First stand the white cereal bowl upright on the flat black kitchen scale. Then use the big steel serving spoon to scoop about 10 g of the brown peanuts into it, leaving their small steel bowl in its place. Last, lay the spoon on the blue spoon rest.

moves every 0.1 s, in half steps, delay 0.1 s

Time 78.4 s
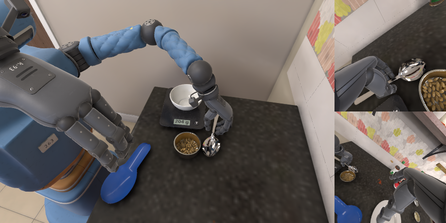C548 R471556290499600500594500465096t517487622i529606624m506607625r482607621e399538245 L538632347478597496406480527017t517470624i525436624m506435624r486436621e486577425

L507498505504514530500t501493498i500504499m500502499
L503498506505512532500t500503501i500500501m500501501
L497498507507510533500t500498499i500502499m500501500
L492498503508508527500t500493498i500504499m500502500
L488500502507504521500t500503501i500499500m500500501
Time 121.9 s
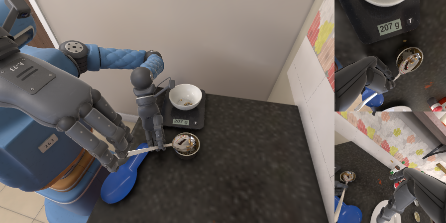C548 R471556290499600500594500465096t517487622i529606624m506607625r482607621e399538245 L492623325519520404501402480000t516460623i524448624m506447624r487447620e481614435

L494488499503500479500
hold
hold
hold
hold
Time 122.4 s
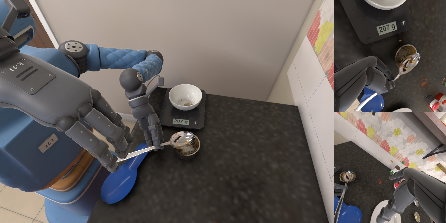C548 R471556290499600500594500465096t517487622i529606624m506607625r482607621e399538245 L491621325523520405486404477000t516460623i524448624m506447624r487447620e482613433

hold
hold
hold
hold
L498486500
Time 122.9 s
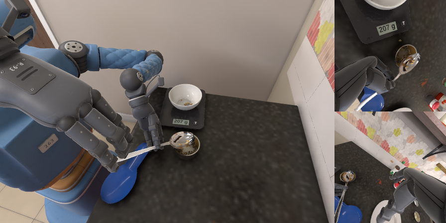C548 R471556290499600500594500465096t517487622i529606624m506607625r482607621e399538245 L491621325523520405486404477000t516460623i524448624m506447624r487447620e482613433

L498472500
L498458502500498500500
L499444504500494500500t506471486
L499428506500490500500
L501416510500484500500
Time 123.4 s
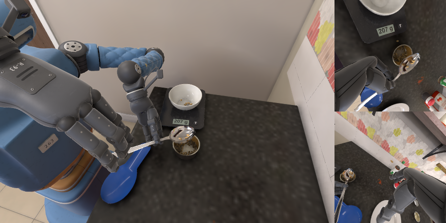C548 R471556290499600500594500465096t517487622i529606624m506607625r482607621e399538245 L491613325525520405487404477000t517460623i524448624m506447624r487447620e484608432

L504412516500476500500
L507414521500468502500
L510424527500460502500
L512436529498454500500
L516450530498454502500e500438486
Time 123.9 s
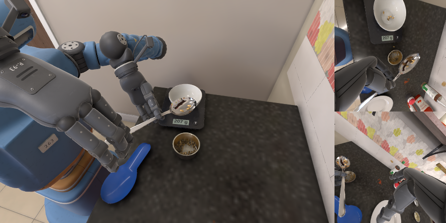C548 R471556290499600500594500465096t517487622i529606624m506607625r482607621e399538245 L494590331548521415495404474000t517460623i524448624m506447624r487447620e487592424

L521462531498454502500e494428503
L521476535498452500500e489428508
L524486537498452500500e489442510
L528496538498454502500e487448510
L530506540498454502500e487456510
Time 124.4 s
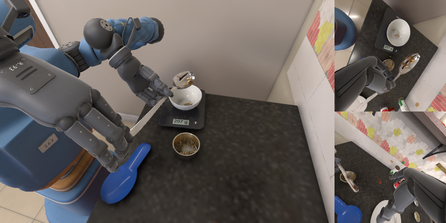C548 R471556290499600500594500465096t517487622i529606624m506607625r482607621e399538245 L501582341581520444507403476000t517460623i524448624m506447624r487447620e485574424

L529518544498454502500e488464512
L529532544498454502500e489470508
L528552540498458500500e493482509
L527566536498464500500e501504506
L518574530498474500500
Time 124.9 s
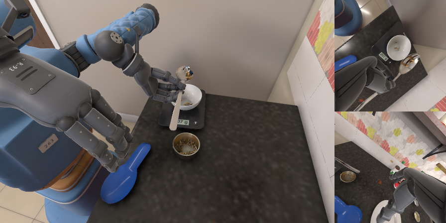C548 R471556290499600500594500465096t517487622i529606624m506607625r482607621e399538245 L510590354596521483518403484000t517460623i524448624m506447624r487448620e482564427

L511576519498484502500
L504554512494494511500
L501528508487502520500
L501510508480506527500
L501500510475508534500
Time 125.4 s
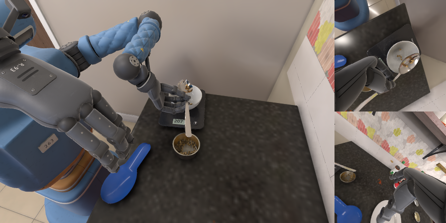C548 R471556290499600500594501465096t517487622i529606624m506607625r482607621e399538245 L514607359596528495528404492000t517460623i524448624m506447624r487448620e484572430

L503496510473510538500
L503494510473510538500
L503494510477512538500
L505492507481516537500
L505492507485520538500
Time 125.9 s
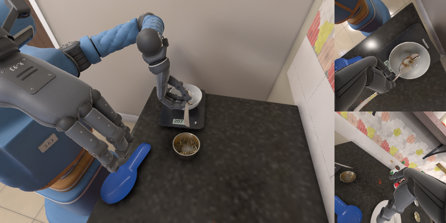C548 R471556290499600500594500465096t517487622i529606624m506607625r482607621e399538245 L515608361579556476560420510000t517460623i524448624m506447624r487448620e480577443

L505490507490524540500
L505490507491524538500
L505492505491524538500t504471486i498519490e511506478
L507494505492524540500e514504470
L507492503491524538500
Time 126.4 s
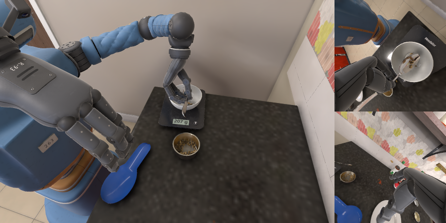C548 R471556290499600500594500465096t517487622i529606624m506607625r482607621e399538245 L515607363546577455586449501000t517460623i524448624m506447624r487448620e481581443

L505492505491524538500
L505494505493524537500
L507496503493524537500
L504496501493522533500e515498437
L502498502496516525500e507476452
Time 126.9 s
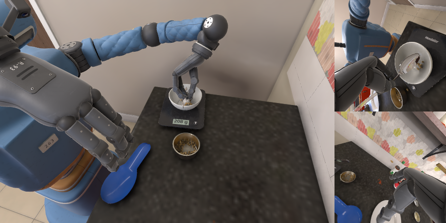C548 R471556290499600500594500465096t517487622i529606624m506607625r482607621e399538245 L516606364503581442597484482000t517460623i524448624m506447624r487448620e485583431

L500496502496510517500e503456463
L500496502499504508500e500464474
L498494502500500502500
hold
hold
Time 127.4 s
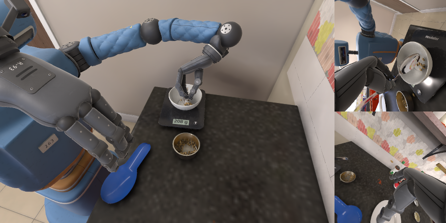C548 R471556290499600500594500465096t517487622i529606624m506607625r482607621e399538245 L517606364485578440596498474000t517460623i524448624m506447624r487448620e486576425

L498496500e502496488
L498484500e500482484
L496468501e495466482
L497452496500494500500e493462481
L501444490500486500500
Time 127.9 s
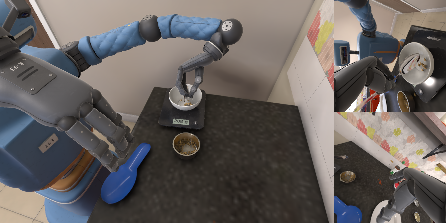C548 R471556290499600500594501465096t517487622i529606624m506607625r482607621e399538245 L517603364485578440596498474000t517460623i524448624m506447624r487448620e485572424

L505452481500470498500
L510468472498456498500e501508520
L512478470496450499500e499522535
L510486470495450497500e499526538
L506486469495450495500e497522539
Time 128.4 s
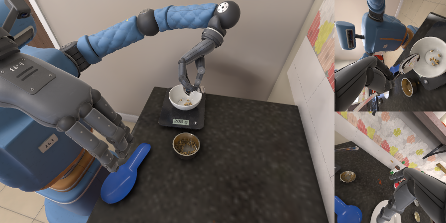C548 R471556290499600500594501465096t517487622i529606624m506607625r482607621e399538245 L520593358506578437600497505000t517460623i524448624m506447624r487448620e483569428

L506488469493450493500
L501490467492452489500
L497490466492452485500
L493492463493454481500
L488494459493456477500
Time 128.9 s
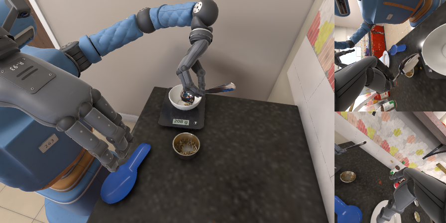C548 R471556290499600500594500465096t517487622i529606624m506607625r482607621e399538245 L523590349541572444586491551000t517460623i524448624m506447624r487448620e480571441

Re506502501 L483496454494458473500e484468514
L479496451495462468500e484454500
L475498451497470466500e488448484
L473504451497476466500e490446471
L473506453499482466500
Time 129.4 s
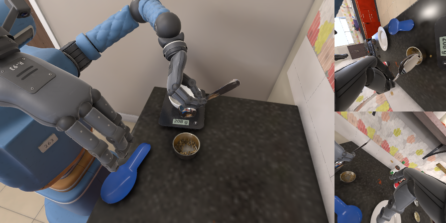C548 R471556290499600500594500465096t517487622i529606624m506607625r482607621e399538245 L521589337576554463556475579000t517460623i524448624m506447624r487448620e475561444

L471510454503486465500
L471512454503488465500
L471516452503492463500
L471522452503494463500
L476524463502496469500e520514441
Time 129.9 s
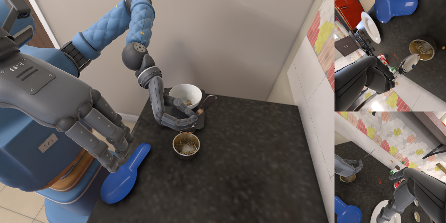C548 R471556290499600500594500465096t517487622i529606624m506607625r482607621e399538245 L514592324594525475534458584000t517460623i524448624m506447624r487448620e477554430

L483522478501500480500e515518462
L491512491501500490500e509514480
hold
hold
hold
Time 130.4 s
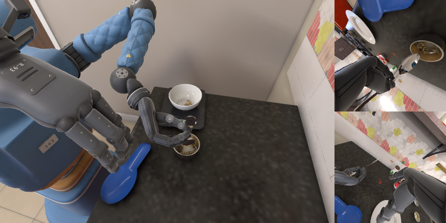C548 R471556290499600500594501465096t517487622i529606624m506607625r482607621e399538245 L511597318597510477525453585000t517460623i524448624m506447624r487448620e480557421

hold
hold
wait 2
L500498502497494496500
L500498500497488492500
L498498498497486492500
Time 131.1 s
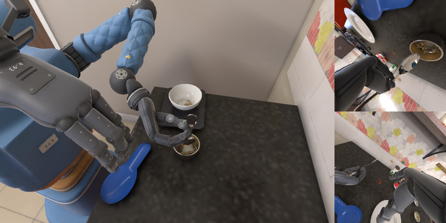C548 R471556290499600500594500465096t517487622i529606624m506607625r482607621e399538245 L511597318598508480521453586000t517460623i524448624m506447624r487448620e480557421

L498500500495486493500
L499510504489490495500
L497522508482496501500
L500526512480500501500
L500526512482502501500
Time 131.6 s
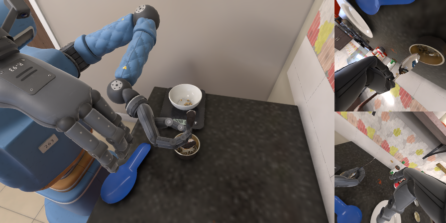C548 R471556290499600500594500465096t517487622i529606624m506607625r482607621e399538245 L511600319599503488512462592000t517460623i524448624m506447624r487448620e483562417

L497524508488500500500
L497524505494500499500
L498524502e506520499
L498520502t504471486i498518491e503512495
L499510504504500499500
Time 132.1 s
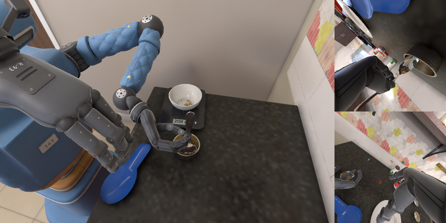C548 R471556290499600500594500465096t517487622i529606624m506607625r482607621e399538245 L512608321599502488512470594000t517460623i524448624m506447624r487447620e485571419

L499506508510500501500
L499504510512500502500
L498506512514500502500
L500506512514500500500
L500506512514498500500
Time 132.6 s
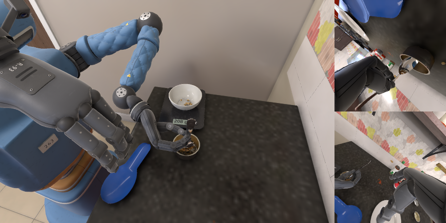C548 R471556290499600500594500465096t517487622i529606624m506607625r482607621e399538245 L511609323599503487513461591000t516460623i524448624m506447624r487447620e485569420

L500504512514498500500
L497504510514500500500
L498504512516500500500
L499504510516500500500
L499506504518500499500
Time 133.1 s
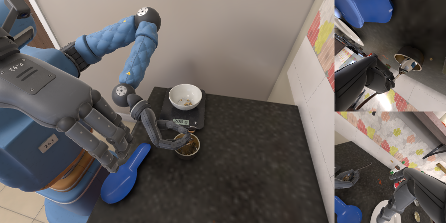C548 R471556290499600500594501465096t517487622i529606624m506607625r482607621e399538245 L512610325599504488512448585000t516460623i524448624m506447624r487446620e483565419

L498506498520500499500
L497508496522500499500e492476473
L497508496522500499500
L496508488526500498500
L497512480530500498500
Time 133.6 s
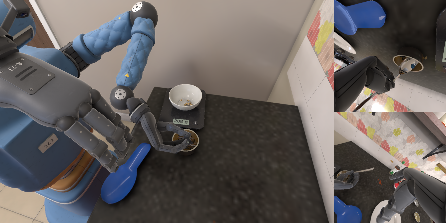C548 R471556290499600500594500465096t517487622i529606624m506607625r482607621e399538245 L512613324599505489512432572000t516460623i524448624m506447624r487446620e481559414

L499514476532500499500
L497516476532498499500
L497516478530500498500
L497518480532500497500e493504449
L498520484532500497500e499520454
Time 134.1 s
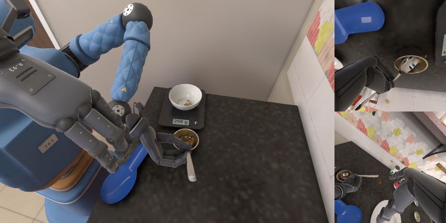C548 R471556290499600500594500465096t517487622i529606624m506607625r482607621e399538245 L511618318599507491510413548000t516460623i524448624m506447624r487447620e478555398

L496520484532500497500e504532455
L498514484532500499500e502532459
L498510484530500500500e496522460
L496504486528500498500
L496502488526500498500
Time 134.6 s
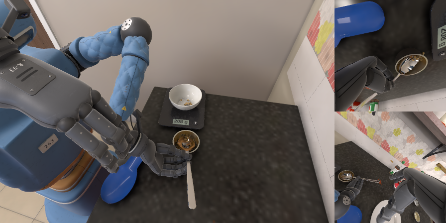C548 R471556290499600500594501465096t517487622i529606624m506607625r482607621e399538245 L511623313599508494509402519000t516460623i524448624m506447624r487447620e477560385

L498496486518500499500
L498492484514500498500
L497490482518500497500e491518467
L497494482526500498500e495532466
L498494488534500499500e495538464
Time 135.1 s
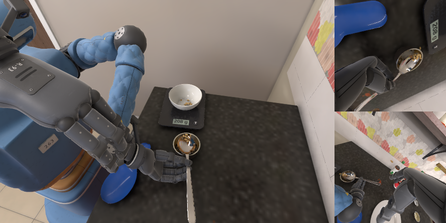C548 R471556290499600500594500465096t517487622i529606624m506607625r482607621e399538245 L511623309600508495508400499000t516460623i524448624m506447624r487447620e474562376

L497492494536500497500e495542466
L498494498522500497500e497528480
L498496502508500499500
hold
hold
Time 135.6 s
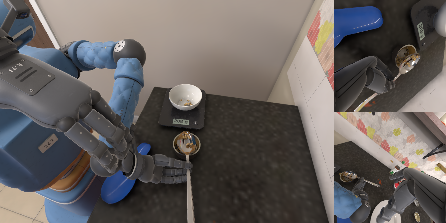C548 R471556290499600500594500465096t517487622i529606624m506607625r482607621e399538245 L511622307600508497507403478000t516460623i524448624m506447624r487447620e473569370

L498498502
hold
hold
hold
hold
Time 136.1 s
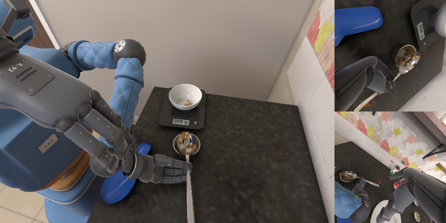C548 R471556290499600500594500465096t517487622i529606624m506607625r482607621e399538245 L511622307600508497507403478000t516460623i524448624m506447624r487447620e473569370

hold
hold
hold
L499486504e505506503
L499474508e510508511
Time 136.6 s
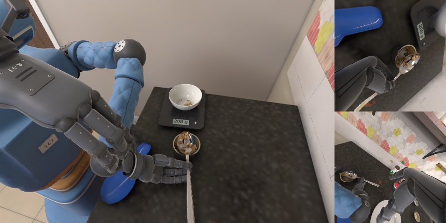C548 R471556290499600500594500465096t517487622i529606624m506607625r482607621e399538245 L511622307600508497507403478000t516460623i524448624m506447624r487447620e473569370

L501464518498498500500e513502520
L503454532498496500500t506471486i499517491r500504498e508476529
L505452550498494500500e510466541
L509452565496492499500e514466555
L511460579496490499500
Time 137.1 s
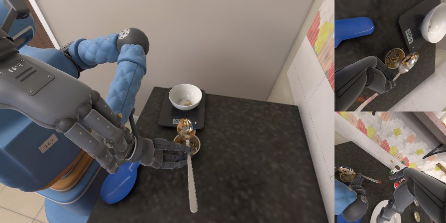C548 R471556290499600500594500465096t517487622i529606624m506607625r482607621e399538245 L512611316600508500508402480000t517460623i524447624m506447624r487448619e475564377

L510466585496490501500
L511474589496488501500
L511478589494488499500
L511486589494488499500
L511492591496488501500e507496574
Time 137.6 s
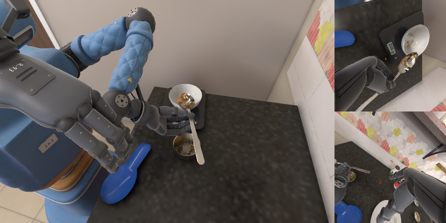C548 R471556290499600500594500465096t517487622i529606624m506607625r482607621e399538245 L515604340599508509509401486000t518460623i524447624m506447624r487448619e480558398

L510504585496490501500e504500570
L509512576494492501500t504472486i498519491r500502499
L505512552489496508500
L502512528480500517500
L502506512473506524500
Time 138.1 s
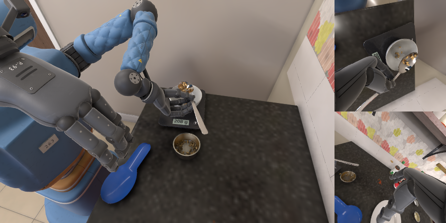C548 R471556290499600500594500465096t517487622i529606624m506607625r482607621e399538245 L518607359598513515514401495000t518459623i524446624m506447624r487448619e481559418

L501498510468508529500e502534568
L499494510466508531500e498532569
L501496510466510531500
L503496510472512532500
L503492510477516534500
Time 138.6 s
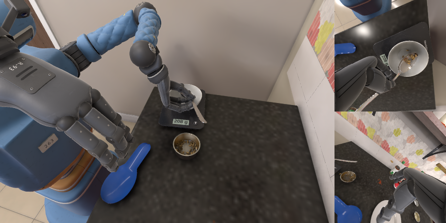C548 R471556290499600500594500465096t517487622i529606624m506607625r482607621e399538245 L518608362590543498542412522000t518459623i524446624m506447624r487448619e480566437

L501490508479520535500t503473487m500507497
L501490508481524535500
L503490508483524535500
L505490509485524537500
L505492507485524537500
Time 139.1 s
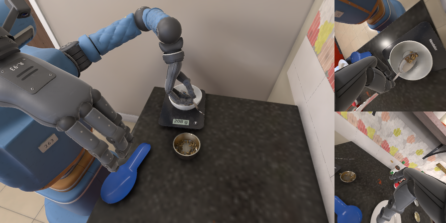C548 R471556290499600500594500465096t517487622i529606624m506607625r482607621e399538245 L519607363567568471574437525000t517459623i524446624m506447624r487448619e478573447

L505492507483524535500
L503492508483524535500
L503494506483524535500
L505494505485522535500
L505494505486520532500e520510459
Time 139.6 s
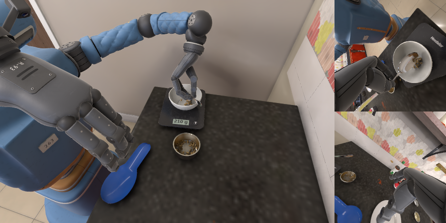C548 R471556290499600500594500465096t517487622i529606624m506607625r482607621e399538245 L520606364531579446595471512000t517459623i524446624m506447624r487448619e480579445

L502496502489518524500
L500496502492512515500
L498496502497504508500
hold
hold
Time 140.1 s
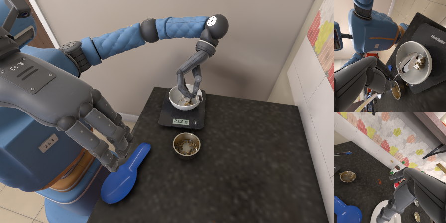C548 R471556290499600500594500465096t517487622i529606624m506607625r482607621e399538245 L520606365511578438599489503000t517459623i524446624m506447624r487448619e483581438

hold
hold
L496498499
hold
L496496499500502500500
hold
